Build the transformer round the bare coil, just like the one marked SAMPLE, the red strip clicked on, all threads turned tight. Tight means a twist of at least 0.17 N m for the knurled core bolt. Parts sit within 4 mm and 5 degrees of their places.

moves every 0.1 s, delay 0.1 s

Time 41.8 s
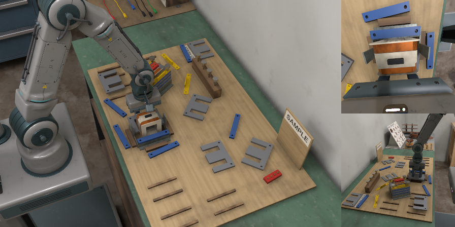C549 R477773482500600500408500461040e434640462

hold
hold
R499497500
R499490501
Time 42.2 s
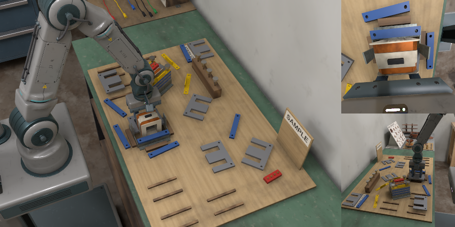C549 R477773482500600500408500461046e433640462

R496486508
R491489521
R488496528
R489501527
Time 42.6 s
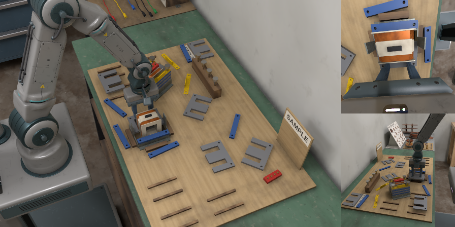C549 R474769489500600500408500461046e429638463

R493506518
R497513509
R499515502501500501500
R501512497
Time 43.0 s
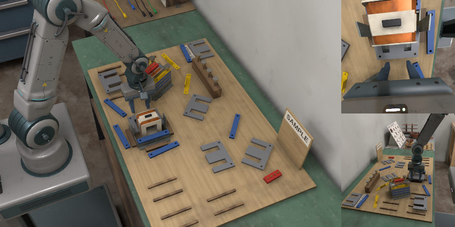C549 R473773494500600500408500461046e431641467

R502507493
R504503490
R506501487
R507500485
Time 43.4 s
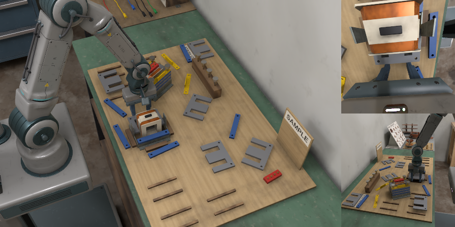C549 R474775491500600500408500461046e434641466

R506500486
R504499490
R503499493
R502500496
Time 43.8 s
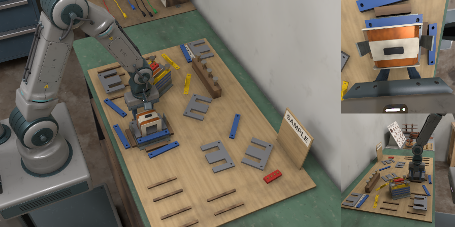C549 R476775486500600501408500461046e435641464

hold
R501500498
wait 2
R499493502
R496487506499499499486
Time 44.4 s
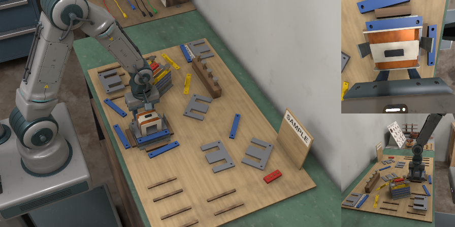C549 R476774486499600501408500461046e434641463

R489483511500497499500
R480486514500494500500
R466491520500489500500
R453496527500484500500
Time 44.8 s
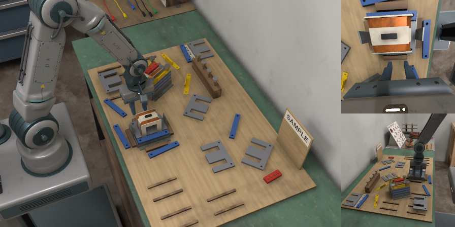C549 R468768492500600500411500454032e426637462

R446499532500481500500
R448499531500482500500
R459499524500486501500
R473499516500491501500e488499505
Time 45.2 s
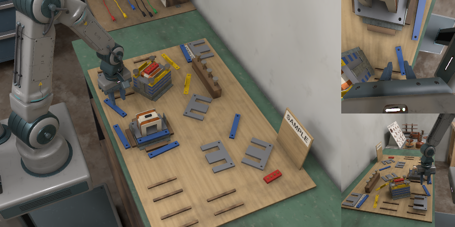C549 R448768504501600500425500434032e418636464

R487500507
hold
R500500500500500500500
hold
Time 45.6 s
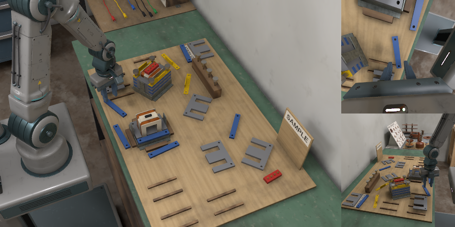C549 R445768506500600500427500431032e417636465

hold
R501508500500498500500
R501517500500496500500
R501522500
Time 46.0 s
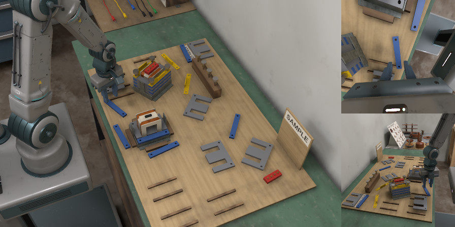C549 R445771506500600500429500429032e419637467

R500521500
R500517500
R500512500
R500507500
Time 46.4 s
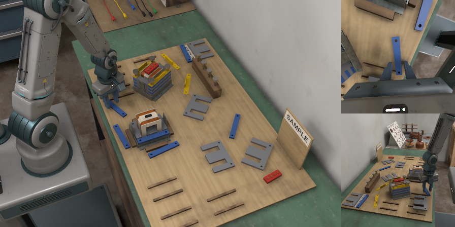C549 R445778506500600500430500429032e423640473

R500504500
R500502500
hold
hold
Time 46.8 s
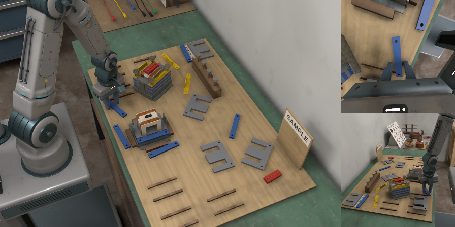C549 R445779506500600500430500429032e424641474

R500500500500500500468
hold
hold
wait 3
R501492500
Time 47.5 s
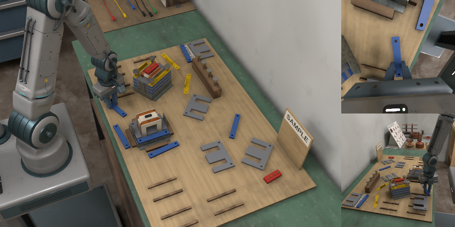C549 R445779506500600500430500429018e424641474

R502485499500502500500
R508480497500510500500
R515480494500520500500
R525478490500533500500
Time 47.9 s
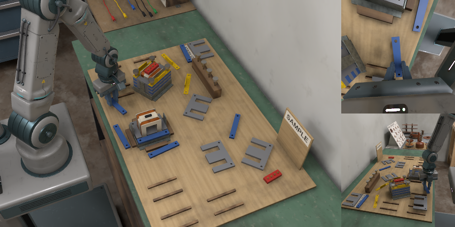C549 R448772505500600500421500439018e420638469

R532477486500542500500
R538476484500548500500
R539476484500549500500
R539475484500550500500
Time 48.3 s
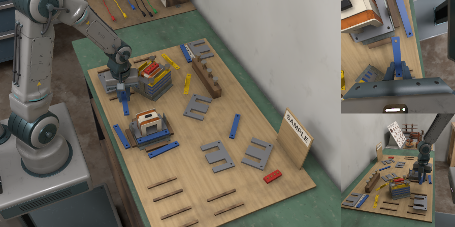C549 R462763499500600500400500498018e419636463

R538475484500550500500
R539479484500550500500
R539484484500549500500
R537491485500547500500e510505511
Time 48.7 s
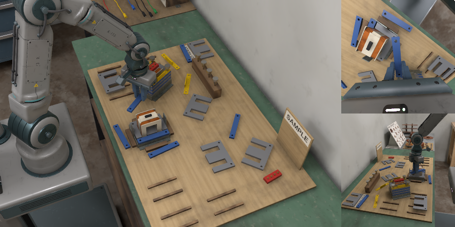C549 R478754492500600501422500563018e420636461

R533497486499542500500
R524500491499531500500
R515501493500520500500
R507501496500509500500
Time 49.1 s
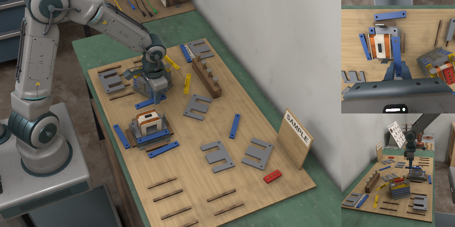C549 R488754488500600500459500591018e424638465

R502500499500503500500
hold
hold
hold
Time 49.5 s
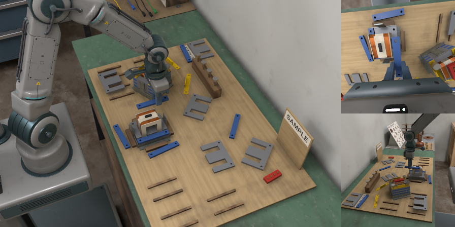C549 R489754487500600500461500592018e425638466

R500505500
R499511499
R499518499
R500521500
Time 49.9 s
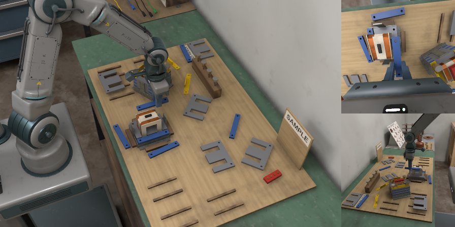C549 R489758487500600500461500592018e427639467

R500525500
R500525499
R500522499
R500517498
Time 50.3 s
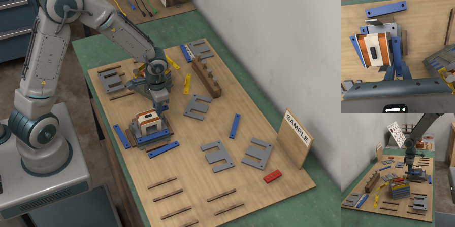C549 R489768487500600500461500592018e432643472

R500511498
R500507499500500500510
R500502500500500500505
hold
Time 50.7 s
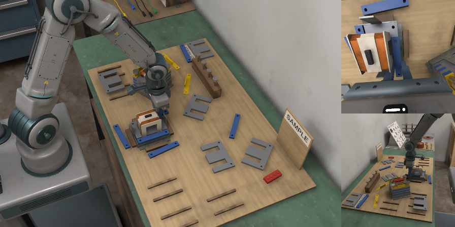C549 R489771487500600500461500592023e434644473

hold
hold
R501500500
R503499501
R509499504
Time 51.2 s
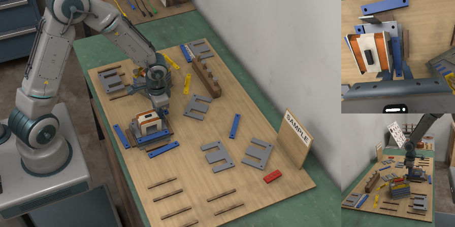C549 R489771487500600500461500592023e435644473

R515500506
R518500507
R515500506
R509500504
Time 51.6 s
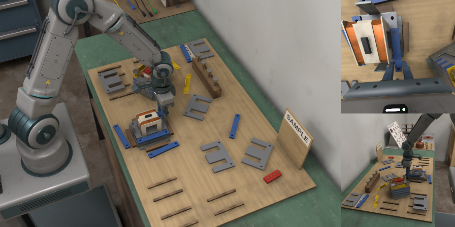C549 R495771489500600500461500592023e438646475

hold
hold
hold
R500500500500500500477
hold
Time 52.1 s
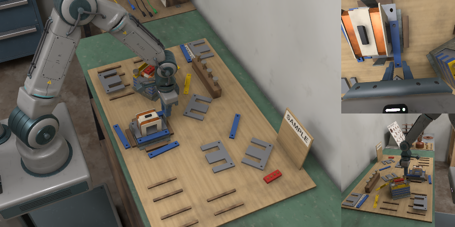C549 R496771490500600500461500592023e438647475

hold
hold
R498500499
R494500497
R489500495
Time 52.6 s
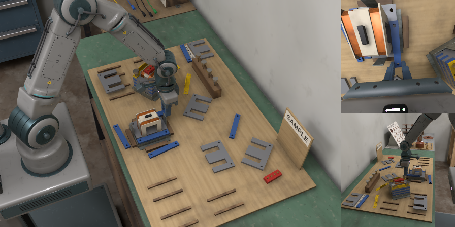C549 R496771490500600500461500592018e438646475

R485500494
R485500494
R487500495
R491500496
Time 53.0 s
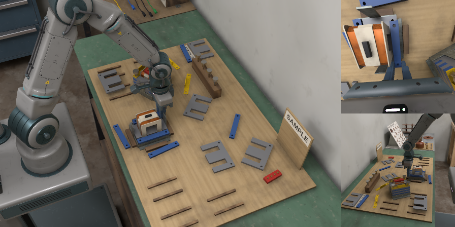C549 R490771488500600500461500592018e435644473

hold
hold
hold
R500500500500500500510
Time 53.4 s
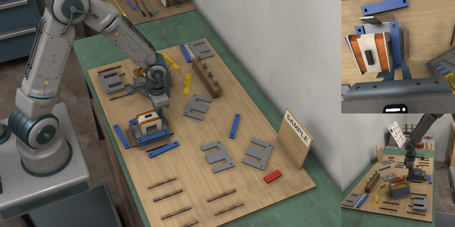C549 R488771487500600500461500592018e434644473

R500500500500500500505
hold
hold
R500495500
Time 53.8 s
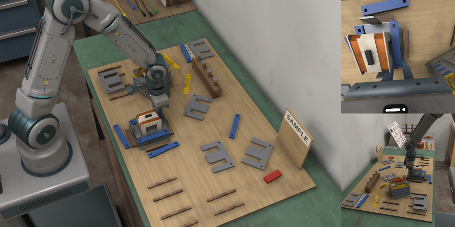C549 R488771487500600500461500592023e434644473

R500486500
R502474499
R503462498
R511464493
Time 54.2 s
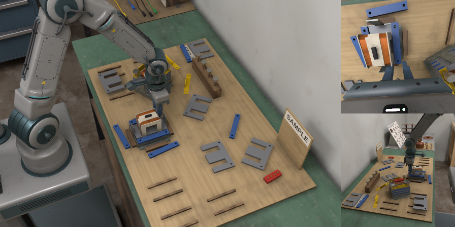C549 R489761487500600500461500592023e429640468

R522478483
R535496473500500500524
R545508466e531514504
R550513463500501500500
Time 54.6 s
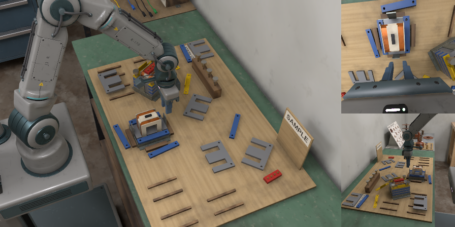C549 R501757477500600500461500592047e434642466

R552514461
R552514461
R551514461
R551514462
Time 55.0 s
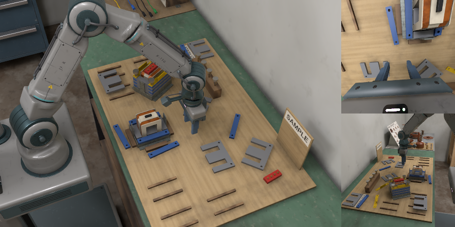C549 R522763461500600500461500592047e452651465

R550513462
R542511467
R530508477
R517505488
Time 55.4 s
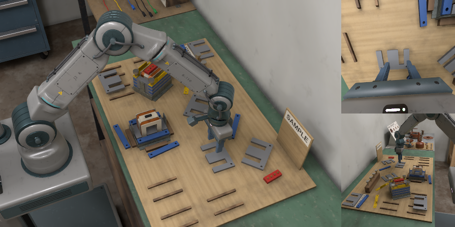C549 R539767448499600500461500592047e466661459

R507502495
hold
R500499500
hold
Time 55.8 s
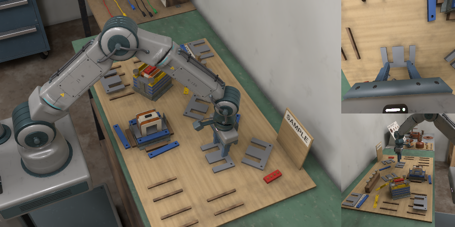C549 R541768447500600500461500592047e467662459

R500501501
R499508501500501500500
R498516501500502500500
R499520500500502500500
R499520500
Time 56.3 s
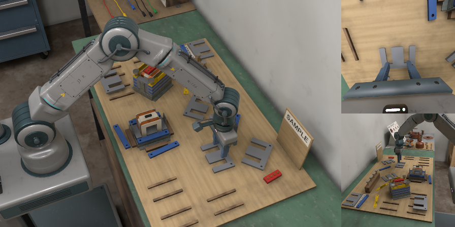C549 R541772447500600500463500593047e469664459

R500516500
R500512500
R500507500
R500505500
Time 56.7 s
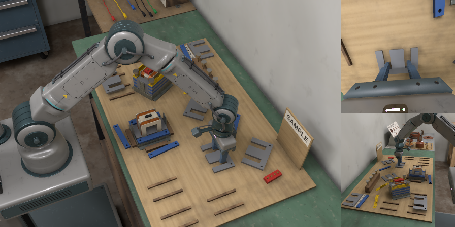C549 R541778447500600500463500593047e471667459

hold
hold
hold
R500499500500500500460
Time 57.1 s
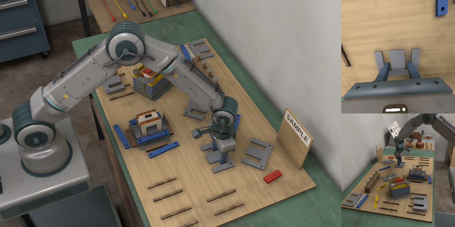C549 R541779447500600500463500593047e471667459

R500499500500500500460
R500500500500500500460
R500500500500500500490
R500500500500500500490
R500500500500500500490
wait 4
R500493500e496497504
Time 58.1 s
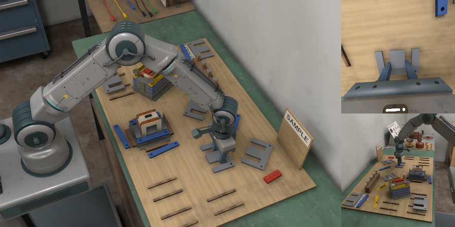C549 R541779447500600500463500593038e471667459

R498486500500502500500
R490482501500509500500
R479484501500518500500
R465486503500530500500
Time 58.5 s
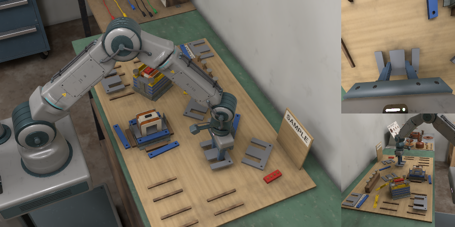C549 R537774448500600500475500597038e467663461

R453487505500540500500
R445488505500547501500
R443488505500549501500
R442487505500550501500e458477516
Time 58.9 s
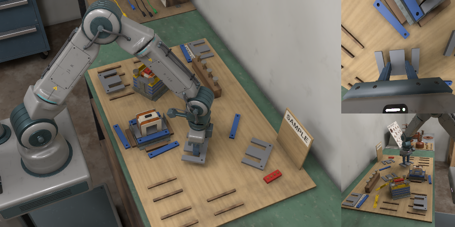C549 R517769450500600500536500593038e452652467

R442487505500550501500e456479515
R447489505500546501500
R455491504500539501500
R468493502500528501500
